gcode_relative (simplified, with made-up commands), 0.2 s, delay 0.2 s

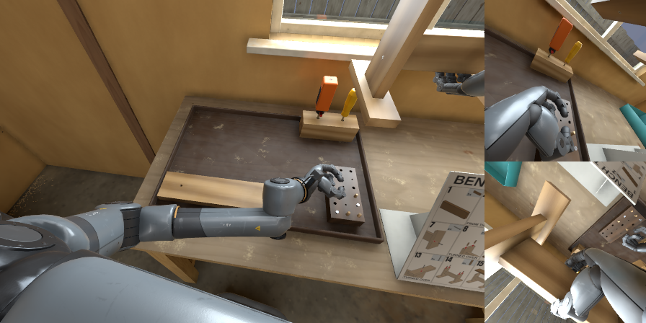R 648 -286 1247, 99 16 1, 1 -1 -100, 63, tips 17 11 124, 28 91 125, 6 91 125, -17 91 121. L 497 -155 933, 10 -93 -36, -94 -20 26, 7, tips 17 -30 107, 25 -63 109, 6 -44 75, -13 -40 66. Base. Camera 123 20 1464, 57 17 -80, 29 -96 0

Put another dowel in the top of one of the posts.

T1 G91 G1 X0.0 Y0.0 Z0.0 A0.0 B0.0 C0.0 S48.4
T2 G91 G1 X-7.8 Y-9.6 Z0.3 A10.2 B-3.6 C-8.1 S7.1
